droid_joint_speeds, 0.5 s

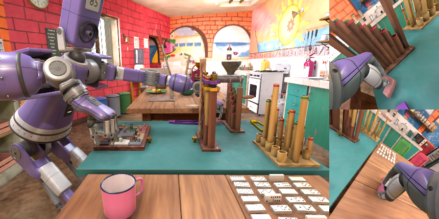R joints 131 94 -95 136 69 -63 40, 426 -303 912, 0 0 -100, 99 14 0, 14, tips 15 26 124, 15 67 126, 6 43 74, -10 40 66. L joints 110 47 -87 40 95 -36 -9, 713 454 802, 10 0 -99, -99 -4 -10, 2, tips 15 -34 124, 16 -58 125, 7 -44 66, -10 -41 58. Torso joints 330. Base. Camera 749 -771 1128, -28 93 -22, 96 29 -1

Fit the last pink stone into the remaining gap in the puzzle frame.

[0.00, 0.00, 0.00, 0.00, 0.00, 0.00, 0.00, 0.86, 0.000, 0.000, 0.000, 0.000, 0.000, 0.000, 0.000, 0.000, 0.000, 0.000, 0.000, 0.000, 0.18, 0.52, -0.08, 1.05, -0.05, -0.14, 0.02, 1.00, 0.000, 0.000, 0.000, 0.000, 0.000, 0.000, 0.000, -0.002, -0.005, 0.000, -0.005, -0.004, -0.001, 0.000, 0.000, 0.000]
